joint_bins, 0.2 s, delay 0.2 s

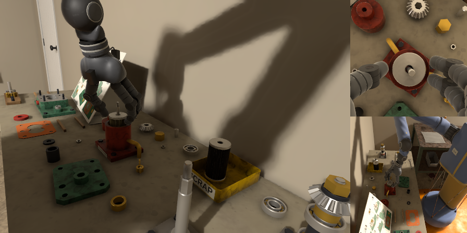R joints 116 34 -118 120 -65 -9 -105, 750 -125 965, 37 3 -93, 15 -99 3, 62, tips 0 -43 176, 15 41 178, -15 42 178. Torso joints 646. Base. Camera 330 -503 1163, 85 40 -34, 44 -89 7

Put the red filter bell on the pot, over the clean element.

128 129 133 125 134 125 111 140 128 128 128 128 128 128 128 128 128 128 128 128 128
